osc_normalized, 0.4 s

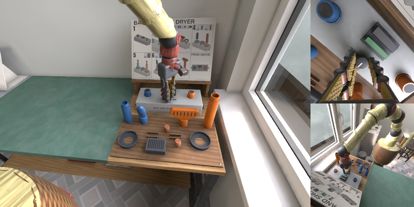R 722 -160 65, 0 0 -100, 89 -45 0, 27. Base. Camera 182 -359 517, 67 34 -66, 42 -91 -5

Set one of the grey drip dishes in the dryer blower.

[0.000, 0.000, 0.000, 0.000, 0.000, 0.000, 0.42, 0.000, 0.000, 0.000]
